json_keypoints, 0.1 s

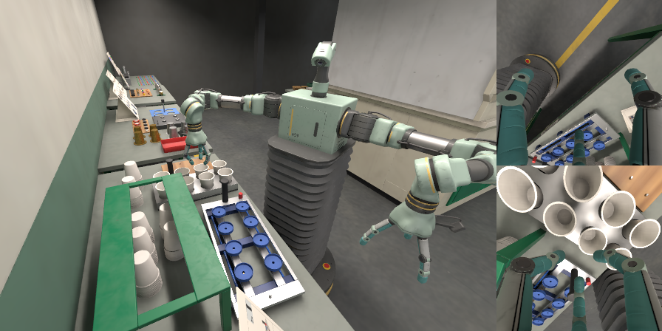R 419 -345 206, -3 2 -100, -95 31 4, 50, tips 0 -33 146, 28 17 146, -29 17 147. L 386 457 219, 0 0 -100, 62 78 0, 142, tips 0 82 147, 71 -41 147, -71 -41 147. Base. Camera 972 426 708, -66 -57 -49, -66 75 2
{"right": {"points": [422.4, -347.6, 326.3, 451.8, -356.2, 205.2, 385.3, -334.7, 207.7], "thumb": [0.0, -32.8, 146.4], "index": [28.4, 16.6, 146.3], "middle": [-28.7, 16.6, 146.5]}, "left": {"points": [385.4, 456.9, 339.4, 436.1, 520.0, 219.4, 335.1, 393.3, 219.4], "thumb": [0.0, 82.0, 146.6], "index": [71.1, -41.0, 146.5], "middle": [-71.0, -41.0, 146.6]}, "base": [0.0, 0.0, 0.000]}

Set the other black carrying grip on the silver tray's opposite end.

{"right": {"points": [428.1, -419.7, 319.3, 458.8, -429.4, 198.5, 392.1, -407.8, 200.2], "thumb": [0.0, -32.1, 146.2], "index": [28.4, 16.8, 146.3], "middle": [-28.8, 16.6, 146.5]}, "left": {"points": [385.4, 457.0, 339.3, 436.2, 520.1, 219.3, 335.1, 393.4, 219.3], "middle": [-71.1, -41.0, 146.5]}}
